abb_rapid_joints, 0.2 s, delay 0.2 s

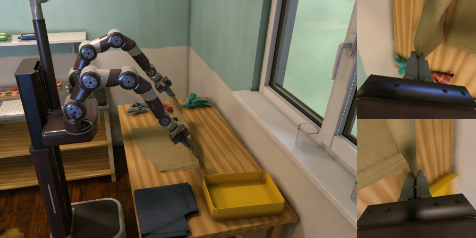R joints 3 32 49 71 2 -9 88, 603 -218 135, 61 -4 -80, 79 -4 61, 9. L joints 3 25 32 87 -3 -2 87, 604 217 229, 61 3 -80, -80 6 -60, 5. Torso joints 733. Base. Camera 213 -1562 1074, 21 85 -49, 97 -23 1
T_ROB_R: MoveAbsJ [3.0,31.5,48.8,70.9,1.7,-8.7,88.3], vmax, fine, tool0;
T_ROB_R: g_MoveTo 8.8;
T_ROB_L: MoveAbsJ [3.0,25.3,31.8,87.1,-2.7,-1.6,86.9], vmax, fine, tool0;
T_ROB_L: g_MoveTo 5.1;
Set_torso [733.4];
Set_base [0.0,0.0,0.0];

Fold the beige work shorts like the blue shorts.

T_ROB_R: MoveAbsJ [2.9,29.9,54.1,74.4,1.9,-18.8,88.0], vmax, fine, tool0;
T_ROB_R: g_MoveTo 4.6;
T_ROB_L: MoveAbsJ [3.1,21.7,39.3,94.7,2.3,-15.7,81.8], vmax, fine, tool0;
T_ROB_L: g_MoveTo 0.0;
Set_base [-0.1,0.0,0.0];
